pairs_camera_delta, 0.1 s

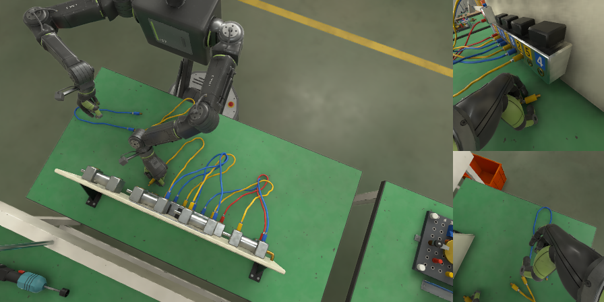R -522 -132 1175, 33 72 61, -77 -17 62, 15, tips 17 26 107, 17 68 107, 7 43 74, -10 40 66, -22 39 59. L -316 129 1269, -26 54 80, -79 -60 15, 14, tips 18 -26 106, 17 -68 107, 6 -43 74, -10 -40 66, -21 -39 60. Base. Camera 2110, 0 -24 -97

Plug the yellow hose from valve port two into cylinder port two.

R: position x=+0 y=+0 z=+0 grip=+1 thumb thumb_x=+0 thumb_y=-1 thumb_z=+0 index index_x=+0 index_y=+1 index_z=+0 middle middle_x=+0 middle_y=+0 middle_z=+0 ring ring_x=+0 ring_y=+0 ring_z=+0 little little_x=+1 little_y=+0 little_z=+0 | L: position x=+0 y=+1 z=+2 grip=-5 thumb thumb_x=+0 thumb_y=-5 thumb_z=+1 index index_x=+1 index_y=+5 index_z=+1 middle middle_x=+0 middle_y=+0 middle_z=+0 ring ring_x=+0 ring_y=+0 ring_z=-1 little little_x=+0 little_y=+0 little_z=+0 | base forward=+0 left=+0 turn_left=+0.0
